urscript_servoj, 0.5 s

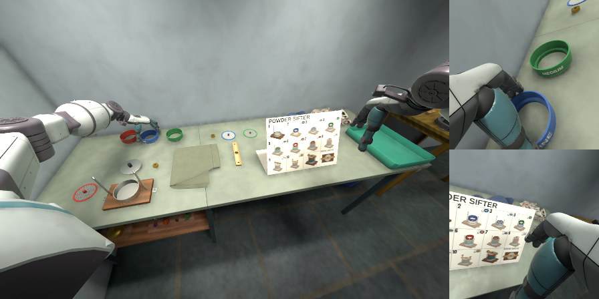R joints 86 49 -51 110 -128 90 -132, 751 -225 340, 0 0 -100, 100 0 0, 119, tips 21 -14 152, 30 130 154, 6 130 155. L joints 78 71 -77 45 130 -46 -62, 678 822 38, 1 0 -100, -96 27 -1, 119, tips 21 14 152, 30 -130 154, 6 -130 154. Torso joints 499. Base. Head 25 45. Camera 178 34 669, 65 30 -70, 42 -91 0
servoj([1.5067, 0.8556, -0.8964, 1.9220, -2.2313, 1.5660, -2.3081]) # right
rq_move(0) # right
set_thumb([0.021, -0.014, 0.152]) # right
set_index([0.030, 0.130, 0.154]) # right
set_middle([0.006, 0.130, 0.155]) # right
servoj([1.3562, 1.2316, -1.3440, 0.7929, 2.2727, -0.8062, -1.0861]) # left
rq_move(0) # left
set_thumb([0.021, 0.014, 0.152]) # left
set_index([0.030, -0.130, 0.154]) # left
set_middle([0.006, -0.130, 0.154]) # left
set_torso([0.499])
set_base([0.000, 0.000, 0.0000])
set_head([0.4290, 0.7782])

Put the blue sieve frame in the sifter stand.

rq_move(32) # left
set_thumb([0.022, 0.004, 0.153]) # left
set_index([0.030, -0.120, 0.155]) # left
set_middle([0.006, -0.120, 0.154]) # left
set_base([0.000, 0.000, -0.0001])
